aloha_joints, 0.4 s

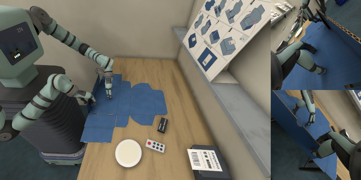R joints 9 14 -38 126 27 -111 72, 357 -80 852, 0 0 -100, 99 10 0, 10, tips 13 32 102, 17 52 103, 3 56 104. L joints 37 27 -41 90 82 -75 -13, 447 47 814, 0 0 -100, -23 97 0, 64, tips 12 -2 105, 17 -79 105, 4 -78 104. Torso joints 287. Base. Camera 619 -539 1405, 1 73 -68, 100 2 3
[0.642, 0.480, -0.718, 1.569, 1.437, -1.308, -0.225, 0.79, 0.012, -0.002, 0.105, 0.017, -0.079, 0.105, 0.004, -0.078, 0.104, 0.154, 0.240, -0.661, 2.205, 0.470, -1.933, 1.251, 0.12, 0.013, 0.032, 0.102, 0.017, 0.052, 0.103, 0.003, 0.056, 0.104, 0.287, 0.000, 0.000, 0.000]

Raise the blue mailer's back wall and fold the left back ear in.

[0.639, 0.490, -0.708, 1.586, 1.432, -1.304, -0.199, 0.81, 0.013, -0.001, 0.105, 0.017, -0.079, 0.105, 0.004, -0.078, 0.105, 0.157, 0.264, -0.667, 2.217, 0.496, -1.911, 1.218, 0.00, 0.014, 0.037, 0.101, 0.017, 0.047, 0.103, 0.003, 0.053, 0.104, 0.287, 0.000, 0.000, 0.000]
